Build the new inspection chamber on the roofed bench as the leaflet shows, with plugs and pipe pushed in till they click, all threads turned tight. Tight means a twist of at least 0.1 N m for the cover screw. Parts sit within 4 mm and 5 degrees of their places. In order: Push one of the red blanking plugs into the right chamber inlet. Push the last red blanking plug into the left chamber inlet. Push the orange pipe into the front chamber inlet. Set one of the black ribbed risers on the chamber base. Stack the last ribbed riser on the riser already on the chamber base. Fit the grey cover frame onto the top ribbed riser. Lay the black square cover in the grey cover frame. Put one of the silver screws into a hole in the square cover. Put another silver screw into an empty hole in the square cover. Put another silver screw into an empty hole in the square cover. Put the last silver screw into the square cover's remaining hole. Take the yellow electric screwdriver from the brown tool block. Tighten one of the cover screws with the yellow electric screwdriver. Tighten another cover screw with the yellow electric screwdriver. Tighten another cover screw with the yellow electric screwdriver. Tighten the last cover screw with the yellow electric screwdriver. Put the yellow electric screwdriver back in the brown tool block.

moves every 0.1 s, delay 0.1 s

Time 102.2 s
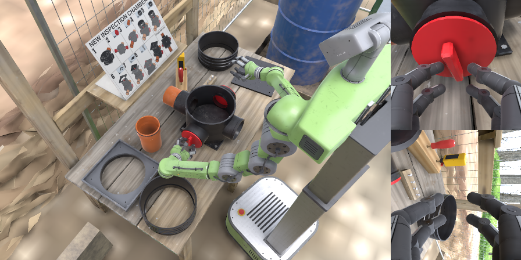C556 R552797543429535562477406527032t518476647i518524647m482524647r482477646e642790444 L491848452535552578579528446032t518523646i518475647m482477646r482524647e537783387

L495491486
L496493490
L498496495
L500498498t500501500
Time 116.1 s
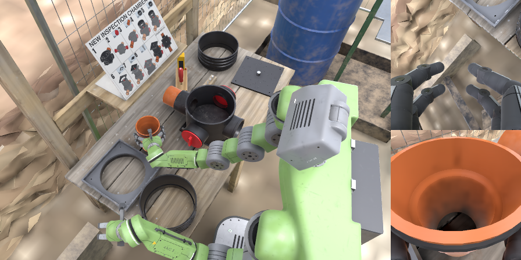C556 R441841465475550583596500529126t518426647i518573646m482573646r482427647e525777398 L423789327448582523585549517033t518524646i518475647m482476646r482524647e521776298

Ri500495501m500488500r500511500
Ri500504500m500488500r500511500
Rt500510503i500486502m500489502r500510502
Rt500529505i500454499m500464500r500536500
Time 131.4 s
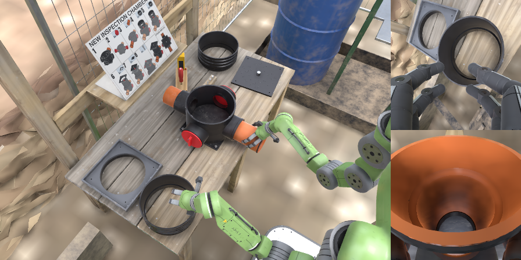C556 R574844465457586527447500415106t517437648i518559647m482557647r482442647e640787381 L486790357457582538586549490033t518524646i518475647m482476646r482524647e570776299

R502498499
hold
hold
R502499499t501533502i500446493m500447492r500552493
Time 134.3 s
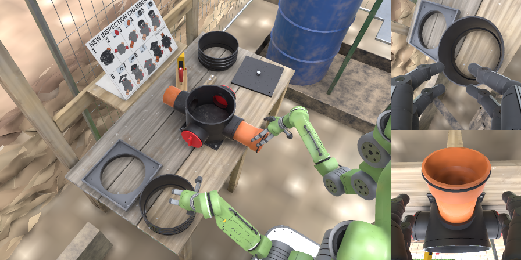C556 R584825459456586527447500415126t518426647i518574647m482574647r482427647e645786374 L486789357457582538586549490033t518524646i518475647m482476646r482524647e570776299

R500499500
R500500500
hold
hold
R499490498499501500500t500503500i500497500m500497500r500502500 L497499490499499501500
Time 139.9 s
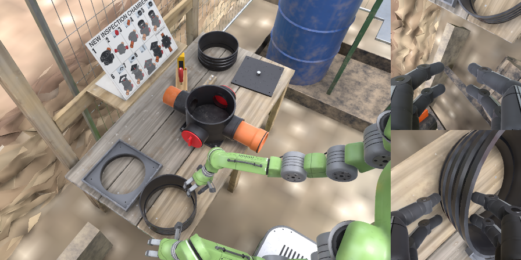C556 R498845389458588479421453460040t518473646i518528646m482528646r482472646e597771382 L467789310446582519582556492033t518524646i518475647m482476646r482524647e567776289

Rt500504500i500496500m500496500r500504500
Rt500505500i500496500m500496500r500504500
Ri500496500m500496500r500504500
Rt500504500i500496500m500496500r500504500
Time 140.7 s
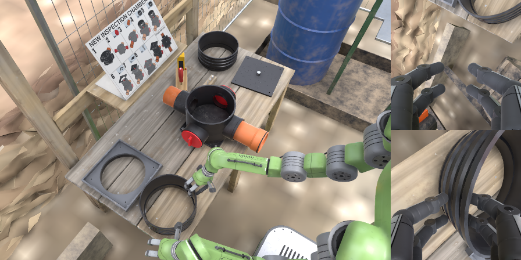C556 R498845389458588479421453460020t518483646i518519646m482519646r482481646e597771382 L467789310446582519582556492033t518524646i518475647m482476646r482524647e567776289

Rt500504500i500496500m500496500r500504500
Rt500504500i500496500m500496500r500504500
Rt500504500i500496500m500496500r500504500
Rt500504500i500496500m500496500r500504500
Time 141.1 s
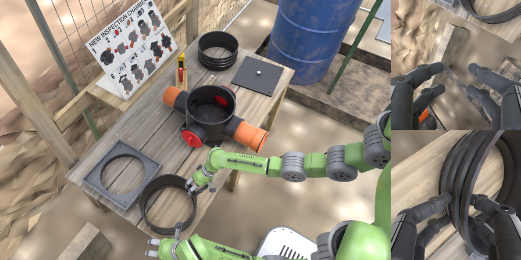C556 R498845389458588479421453460011t518488646i518515646m482514646r482485646e597771382 L467789310446582519582556492033t518524646i518475647m482476646r482524647e567776289

Rt500499500i500496500m500496500r500504500
Ri500496500m500501500r500504500
Ri500501500m500501500r500504501
Rt500508497i500490496m500489496r500510496
Rt500523488i500469481m500467482r500530482
Rt500533479i500455466m500454466r500543466
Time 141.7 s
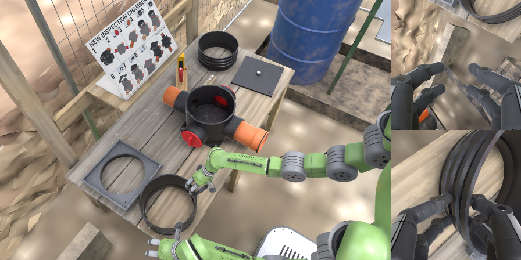C556 R498845389458588479421453460006t518490646i518512646m482512646r482490647e597771382 L467789310446582519582556492033t518524646i518475647m482476646r482524647e567776289

R501499500500500500500t500532478i500453462m500453462r500545461
Rt500532477i500452459m500452459r500547459
R501496500t500532477i500451457m500451457r500547457
R501488501
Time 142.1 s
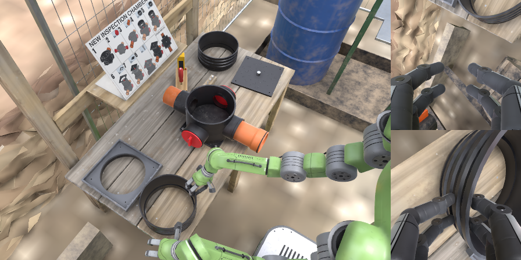C556 R498845389459589480421454460001t518493644i518511646m482511646r482491646e596770382 L467789310446582519582556492033t518524646i518475647m482476646r482524647e567776289

R501479502499501502500
R503471505499503502500r500548457
R506468509499505501500
R508465514499508501500
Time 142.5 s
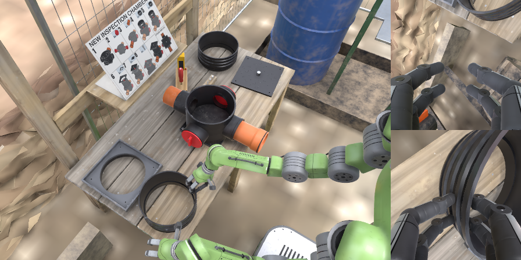C556 R499837390459589481419455462001t518494644i518511646m482511646r482491646e598771382 L467789310446582519582556492033t518524646i518475647m482476646r482524647e567776289

R509466517498510501500e511504503
R509473515498509502500
R507480511499506502500
R504488506499503502500
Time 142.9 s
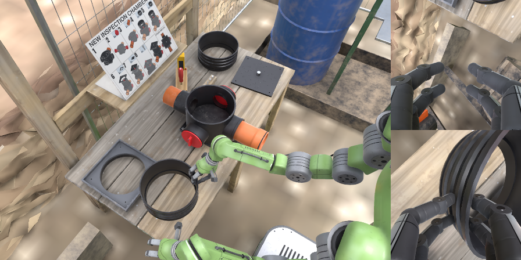C556 R502826396458590486415456472001t519494644i518511646m482511646r482491646e602772382 L467789310446582519582556492033t518524646i518475647m482476646r482524647e567777289

Rt500531478i500451456
hold
hold
hold
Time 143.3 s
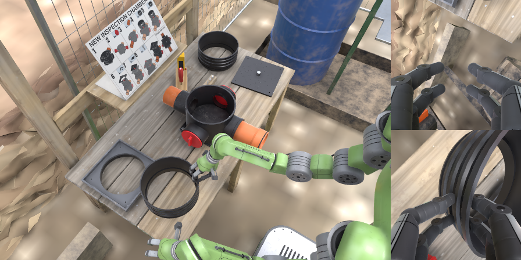C556 R503825397458590486414456474001t519494644i518511646m482511646r482491646e603771382 L467789310446582519582556492033t518524646i518475647m482476646r482524647e567777289

R501497500499500503500
hold
R501497500499500504500
hold
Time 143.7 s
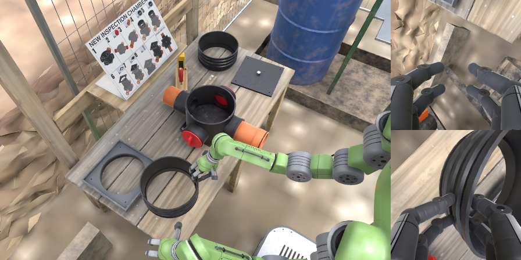C556 R502825397458589486414455474001t519494644i518511646m482511646r482491646e603771382 L467789310446582519582556492033t518524646i518475647m482476646r482524647e567777289

hold
Rt500530479m500451456
R501496500
R502488500499504502500
R502477501499508502500
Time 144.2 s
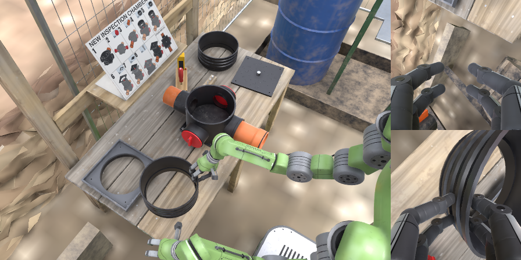C556 R502824397457589486415454474001t519493644i518511646m482511646r482491646e603772382 L467789310446582519582556492033t518524646i518475647m482476646r482524647e567777289

R503465502500512502500r500547458
R503457504500514503500
R505454507500517503500
R506453510499519502500
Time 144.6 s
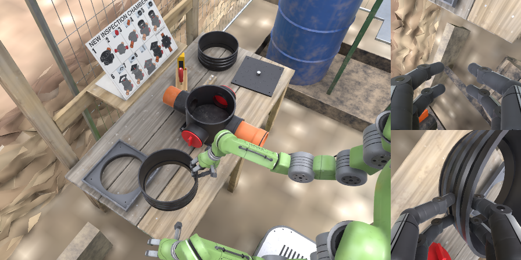C556 R503812398455589493412455487001t519493644i518511646m482511646r482490646e604770381 L467789310446582519582556492033t518524646i518475647m482476646r482524647e567777289

R508456514499520502500
R509460518500520502500
R511466522500519502500
R512470525500519502500
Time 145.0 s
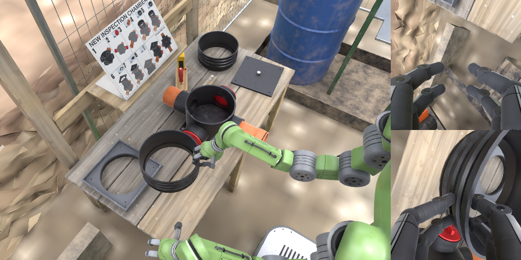C556 R505795404455589505412454512001t519493644i518511646m482511646r482490646e604765381 L467789310446582519582556492033t518524646i518475647m482476646r482524647e567777289

R514474529500520502500t499530480r500548457
R515479532501520502500
R517484536501519502500
R518487540501519502500e498497510 Le499499500
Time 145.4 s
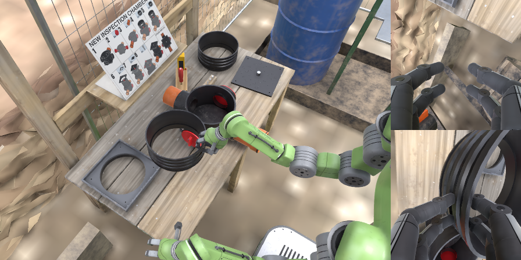C556 R510785416458589517418455536001t518493644i518511646m482511646r482491646e604761383 L467789310446582519582556492033t518524646i518475647m482476646r482524647e567777289

R520491542501520502500e499498512
R521494545501520502500i500451455r500547458e500498512
R522498547502519501500t500530480m500451455r500548457e501498513
R521498547502519501500e499497514
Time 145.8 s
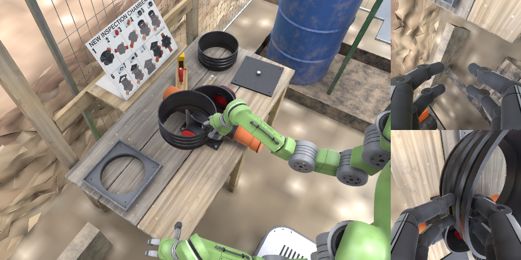C556 R518782434465589528432455558001t518493644i518511646m482510646r482490646e604759388 L467789310446582519582556492033t518524646i518475647m482476646r482524647e567776289

R521497547502520502500e499496515 L501499500
R521497546502519502500e498496516
R521499544502518502500e498496516
R519501541503516501500e498496515
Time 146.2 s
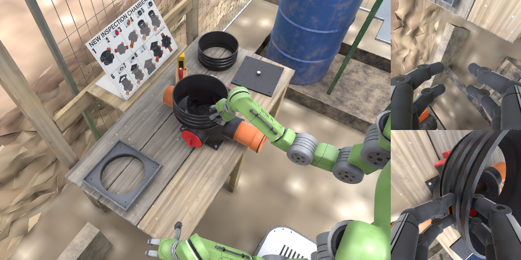C556 R527782454475590536450456574001t518493644i518511646m482510646r482490646e603757395 L467789310446582519582556492033t518524646i518475647m482476646r482524647e567776289

R515509531503513501500e499501510
R510518520503508501500e500508505 Le498500500
R506521509502504501500
R502517501t500529481r500547458
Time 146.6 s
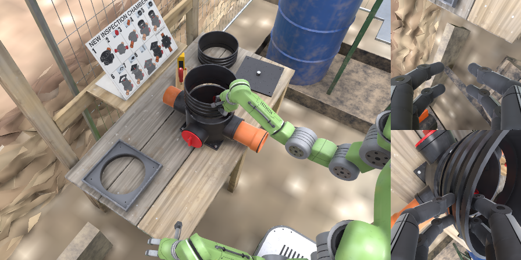C556 R533787469483590541465456582001t518493644i518511646m482510646r482490646e603756400 L467789310446582519582556492033t518524646i518475647m482476646r482524647e567777289

R501508498
Rr500548457
R501498498503500501500r500547458
R501498499504500501500r500548457
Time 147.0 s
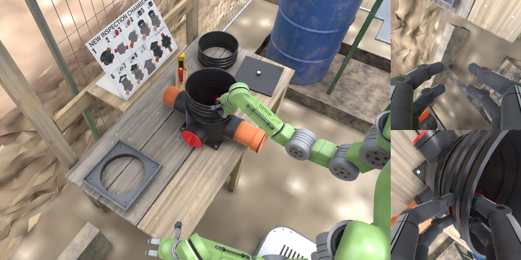C556 R533792469483590541466456583001t519493644i518511646m482511646r482490646e604758400 L467789310446582519582556492033t518524646i518475647m482476646r482524647e567776289

R501498499
Rr500547458
R501497499503500501500r500548457
hold
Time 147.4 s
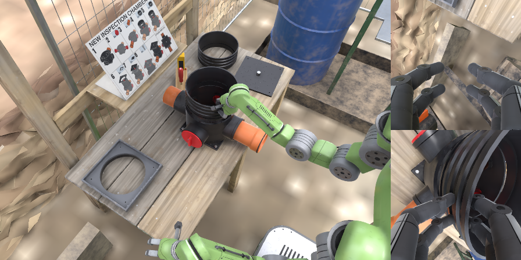C556 R533792469483589542466454582001t519493644i518511646m482510646r482490646e604759399 L467789310446582519582556492033t518524646i518475647m482476646r482524647e567776289

R500498499502500500500
R499500499501500499500
R499503499501500499500
R500504499
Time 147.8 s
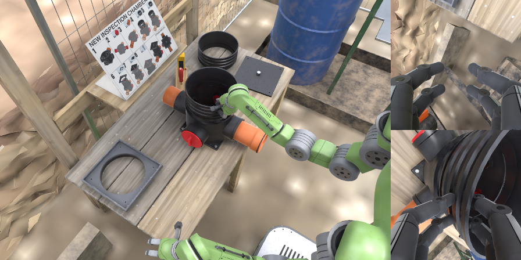C556 R533793469484589542465455582001t519493644i518511646m482511646r482490646e603759400 L467789310446582519582556492033t518524646i518475647m482476646r482524647e567776289

R501505499
R502506499
R502508499
R501508498
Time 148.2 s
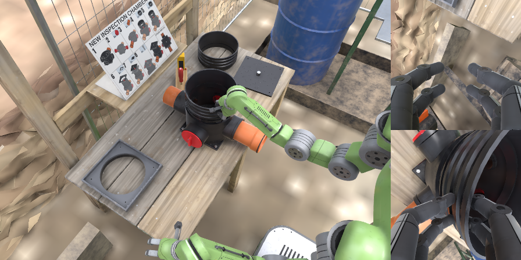C556 R533796469485590542465456582001t519493644i518511646m482511646r482490646e603759399 L467789310446582519582556492033t518524646i518475647m482476646r482524647e567776289

R501508498503500502500
R501509498
R502507498503500501500t499528482i500451454m500451454
hold
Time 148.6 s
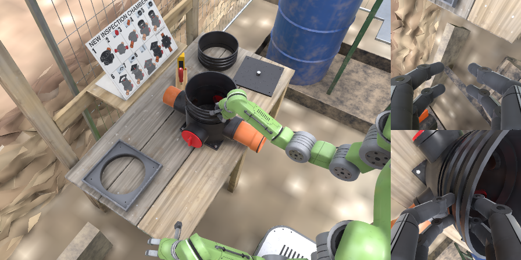C556 R533801469484589542465455582001t519493644i518511646m482510646r482490646e604762399 L467789310446582519582556492033t518524646i518475647m482476646r482524647e567776289

hold
hold
hold
R501500500500500500500t500515493i500469482m500469482r500529483
Rt501500500i500499500m500499500r500501500
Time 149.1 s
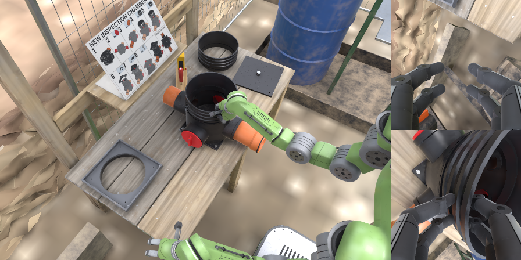C556 R533802469484589543465454582001t518493644i518511646m482510646r482490646e605762398 L467789310446582519582556492033t518524646i518475647m482476646r482524647e567776289

R501500499t500499500i500501500m500501500r500499500
Rt500499500i500501500m500501500r500498500
Rt499499499i500501499m500501499r500498499
Rt500498500i500501499m500501499r500497500
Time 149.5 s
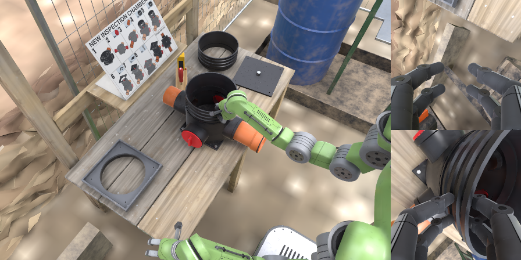C556 R533801469485589543465455582007t519491645i518514647m482513647r482489646e604762399 L467789310446582519582556492033t518524646i518475647m482476646r482524647e567776289

Rt500489500i500508499m500508499r500490500
Rt500483502i500514500m500514500r500487501
Rt500487502i500512501m500512501r500489501
Ri500506501m500506501
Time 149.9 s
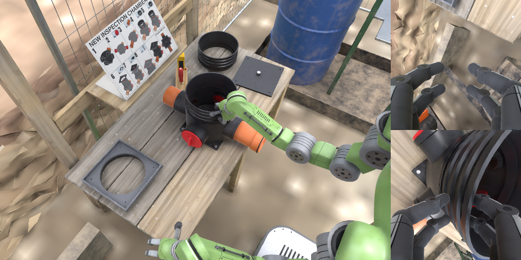C556 R533802469485589543465455582023t518481645i518520646m482520646r482481646e605762398 L467789310446582519582556492033t518524646i518475647m482476646r482524647e567776289

Rr500497500
Rt500499500r500498500
R501495499
R501488498
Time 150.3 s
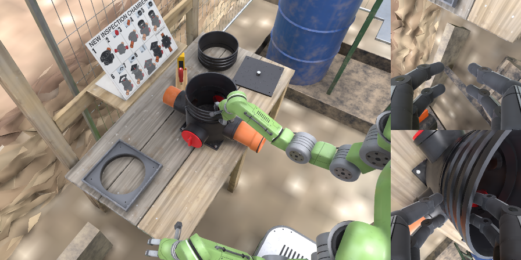C556 R533802469485589543465454582036t518474646i518526647m482526647r482474647e605762398 L467789310446582519582556492033t518524646i518475647m482476646r482524647e567776289

R502481496
R503475494
R503472494
R503472495
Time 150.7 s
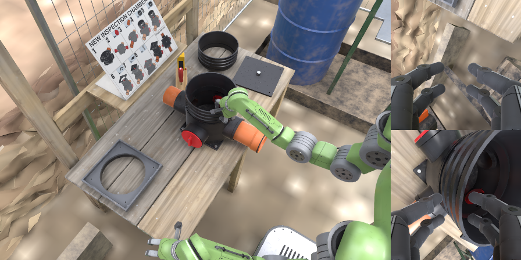C556 R533793467484589543465454582036t518474646i518526647m482526647r482474647e604760398 L467789310446582519582556492033t518524646i518475647m482476646r482524647e567776289

R503477496
R502482497
R501489498
R501494499
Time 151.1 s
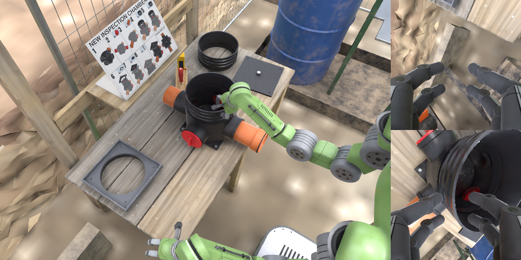C556 R534785466484589543465454582036t518474646i518526647m482526647r482474647e604757398 L467789310446582519582556492033t518524646i518475647m482476646r482524647e567776289

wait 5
R501500499
hold
hold
hold
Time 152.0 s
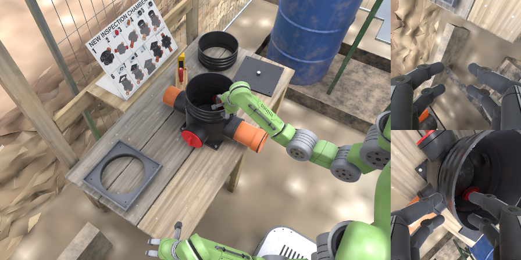C556 R534784465485589543465454582036t518474646i518526647m482526647r482474647e603756398 L467789310446582519582556492033t518524646i518475647m482476646r482524647e567776289

R510501502500499501500t500495500i500505500m500505500r500495500
R520502504501499503500
R530503506501498504500
R536503507501497505500
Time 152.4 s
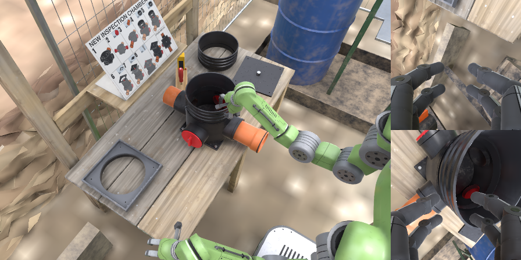C556 R539785466482588544465453581044t518470646i518530647m482530647r482470647e607759397 L467789310446582519582556492033t518524646i518475647m482476646r482524647e567776289

R543505509500497506500
R547506510500497507500
R549506511501497507500
R547506510501497507500
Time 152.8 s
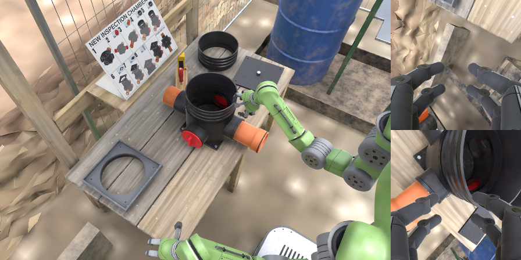C556 R556787470472586543466449579046t518469646i518531647m482531647r482469647e621766394 L467789310446582519582556492033t518524646i518475647m482476646r482524647e567776289

R541506509501498506500
R535505507500498505500
R526503505500498503500
R518502504500499502500
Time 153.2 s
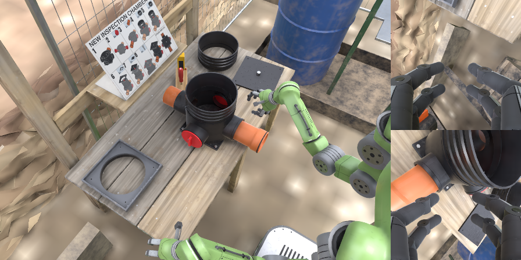C556 R572789474463583542467446577046t518469646i518531647m482531647r482469647e633771390 L467789310446582519582556492033t518524646i518475647m482476646r482524647e567776289

R509501502
hold
hold
hold
B500497501
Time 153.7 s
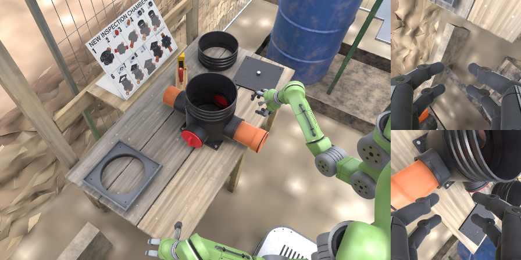C556 R575790475462582542468445577046t518469646i518531647m482531647r482469647e635772388 L467789310446582519582556492033t518524646i518475647m482476646r482524647e567776289

B501491502
B503484504
B504478506
R502501503 B505471508
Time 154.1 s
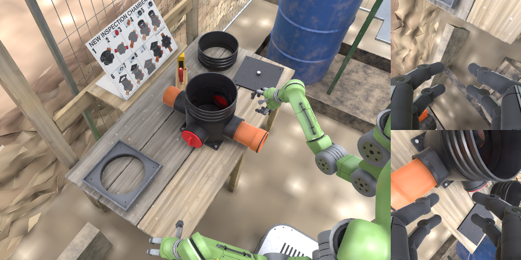C556 R576789477462582542467445577046t518469646i518531647m482531647r482469647e636772391 L468789312446582519583556493033t518524646i518475647m482476646r482524647e568776292

B506465509
B507460510
B507455511
B508449513
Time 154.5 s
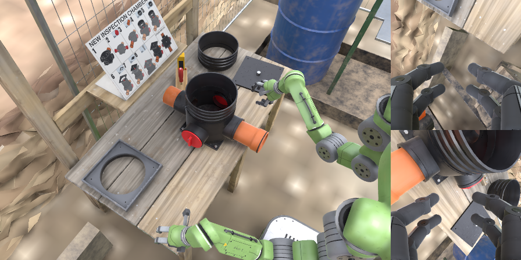C556 R578790490460582541465445576046t518469646i518531647m482531647r482469647e640772404 L475789322445582517583556495033t518524646i518475647m482476646r482524647e575776303

B510445515
B511441516
B511438516
B511434517
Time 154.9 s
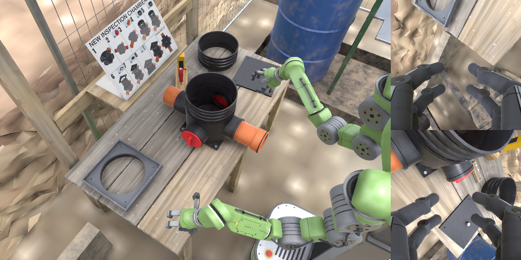C556 R579790509459582539462445574046t518469646i518531647m482531647r482469647e645772425 L484789337445582515583556499033t518524646i518475647m482476646r482524647e584776321

B512432517
B512431518
B512430518
B513429519
